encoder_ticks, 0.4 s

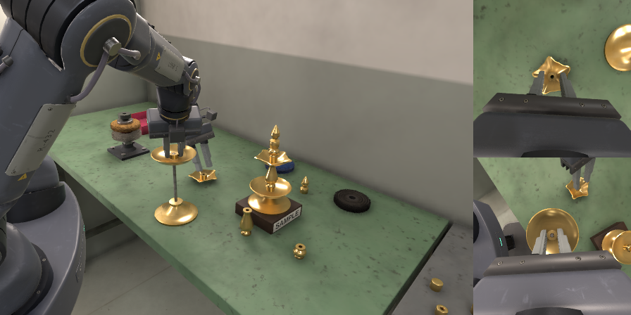R joints -7 34 36 103 -23 47 145, 398 71 179, 3 42 -91, 100 -5 1, 21. L joints -3 36 -21 98 22 39 88, 515 229 48, 18 -33 -93, -88 -48 0, 31. Torso joints 523. Base. Camera 272 -656 510, 33 84 -43, 94 -35 4
1969,2432,2460,3216,1791,2579,3703,21,2010,2463,1815,3165,2304,2489,3046,31,523,0,0,2048

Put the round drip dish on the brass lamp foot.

1963,2499,2400,3272,1733,2460,3718,0,2010,2463,1815,3165,2304,2489,3046,31,523,0,0,2048
